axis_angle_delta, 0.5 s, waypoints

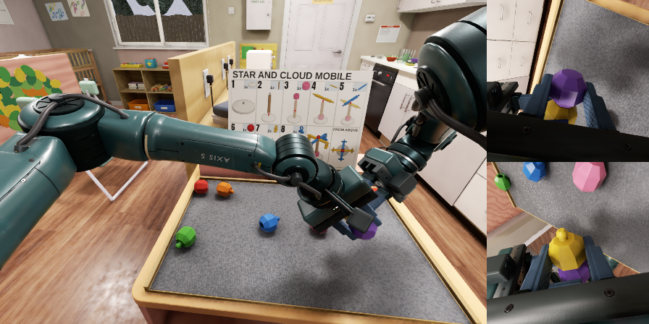R 454 -175 126, -37 63 -68, 12 -70 -71, 40. L 412 -179 127, 12 -70 -71, -12 70 -71, 39. Base. Camera 119 9 434, 85 9 -53, 11 -99 0

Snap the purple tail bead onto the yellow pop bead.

right position: -0.6 -0.1 -0.2; rotation: -0.10 0.89 0.44 3.2; gripper: 2.6
left position: 1.4 0.3 0.2; rotation: 0.08 -0.53 0.84 1.7; gripper: 2.6
base: -0.1 0.0 0.0
